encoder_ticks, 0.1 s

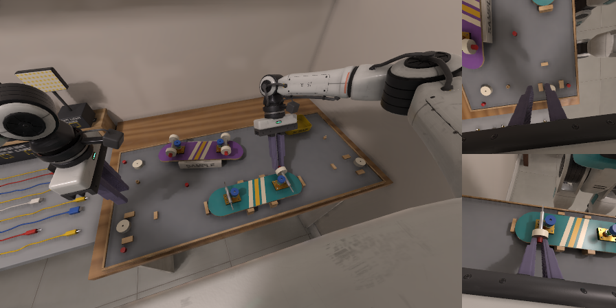R joints 88 35 -113 70 -64 97 31, 410 -268 871, -57 1 -82, 1 100 0, 12. L joints 85 50 -85 117 87 -93 -23, 400 200 945, 0 0 -100, -100 0 0, 26. Torso joints 386. Base. Camera 142 -21 1348, 59 -17 -79, -28 -96 0
3054,2450,766,2839,1322,3154,2401,12,3010,2620,1084,3381,3042,994,1783,26,386,0,0,2048

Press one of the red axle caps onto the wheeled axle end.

3054,2450,766,2839,1322,3154,2401,27,3010,2620,1084,3381,3042,994,1783,26,386,0,0,2048
